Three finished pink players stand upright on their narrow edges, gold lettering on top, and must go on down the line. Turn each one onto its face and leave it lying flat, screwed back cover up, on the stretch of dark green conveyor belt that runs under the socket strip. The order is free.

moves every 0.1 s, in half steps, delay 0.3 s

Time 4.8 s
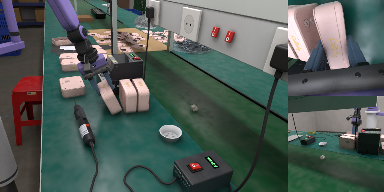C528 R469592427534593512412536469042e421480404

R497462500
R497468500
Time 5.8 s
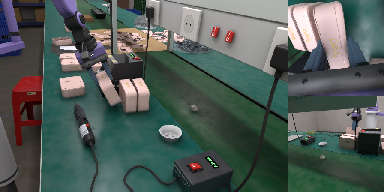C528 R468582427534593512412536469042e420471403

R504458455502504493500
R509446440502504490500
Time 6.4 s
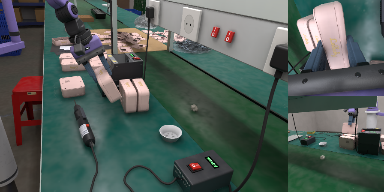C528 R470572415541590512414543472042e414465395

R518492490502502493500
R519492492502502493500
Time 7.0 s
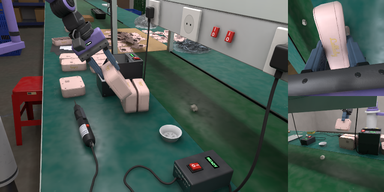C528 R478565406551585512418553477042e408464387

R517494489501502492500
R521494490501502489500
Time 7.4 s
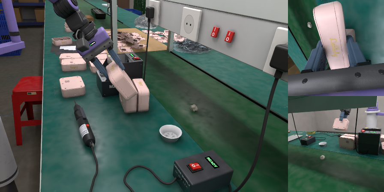C528 R482564403554583511419555479042e410464385

R553506494504506481500
R567508496506506476500e541528502
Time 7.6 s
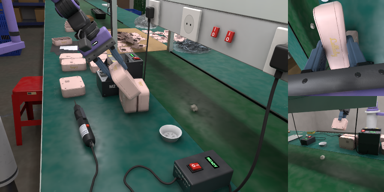C528 R485563402556582511421557480042e410465385

R593514502508508472500
R619524514510508468500
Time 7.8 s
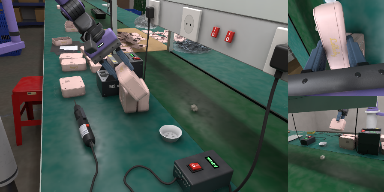C528 R490564402560580509422560481042e413467385

R622530520508508469500
R604530514506510476500
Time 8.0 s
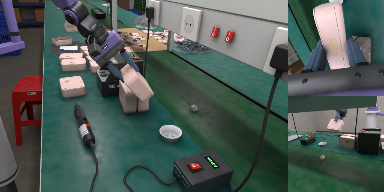C528 R495564400565576508426565483042e415469385

R596530511504510481500
R594534509502508480500
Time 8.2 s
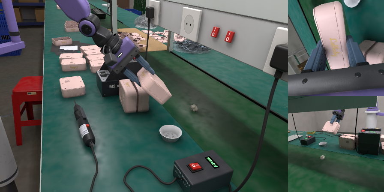C528 R510568402574567508434574488042e423476387

R593536510502506480500
R591540509503506482500
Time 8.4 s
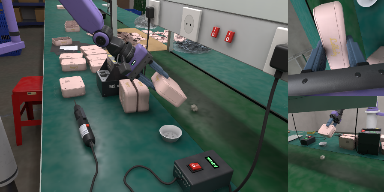C528 R521571404579561507440579492042e430484389

R587544507503506485500
R585550507502506487500
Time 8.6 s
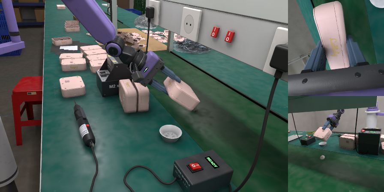C528 R531575405583555505445583494042e437493390

R582554504502506490500
R571554503501504492500
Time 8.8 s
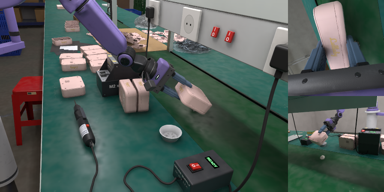C528 R541580405587550504450587496042e443502392

R555550503500502494500e521596509
R539542503
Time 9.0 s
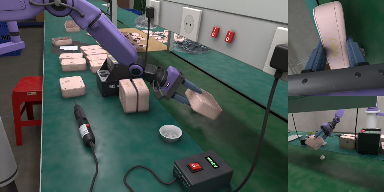C528 R551586406589546502454589498042e449513393

R524532501500500497500
R513520502
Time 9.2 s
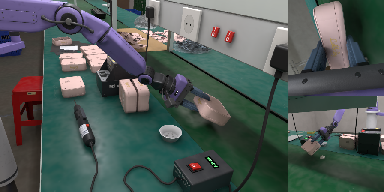C528 R558592406590544501456590499042e454524395

R504510499
hold
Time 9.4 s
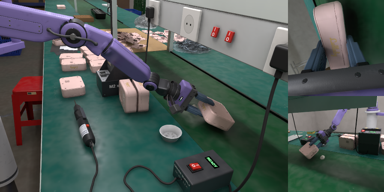C528 R562596406590543501457590499042e455533395

hold
R500498500
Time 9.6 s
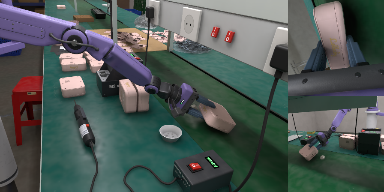C528 R563598407591542501458591499042e456537396

hold
R500500500500500500518
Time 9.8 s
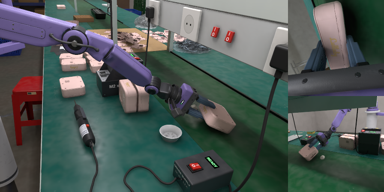C528 R563598406591542501458591499042e456537396

R500500500
hold
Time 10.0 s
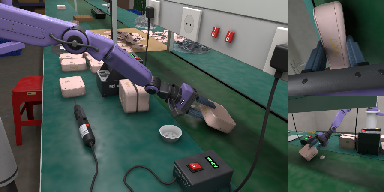C528 R563598406591542501458591499042e456537396

hold
hold
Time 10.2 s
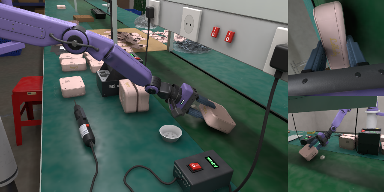C528 R563598406590543501457590499042e456537396

R496504501
R489512499
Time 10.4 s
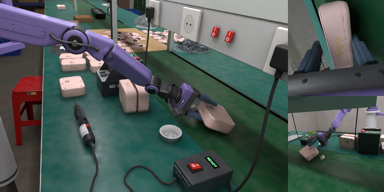C528 R563598406591542501458591499060e456537396

R479514500
R472510500
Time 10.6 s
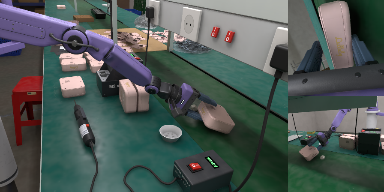C528 R563598406591542501458591499060e456537396

R463498497500500503500
R455486491500498506500
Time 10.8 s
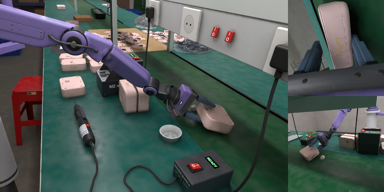C528 R561600406591542501458591499060e455538396

R448468489498494513500e465440477
R443448488497492521500e465410477
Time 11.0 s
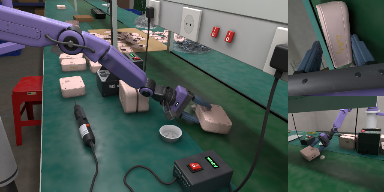C528 R558601406590543501457590499060e453537395

R435438497495490525500
R428438508496490527500
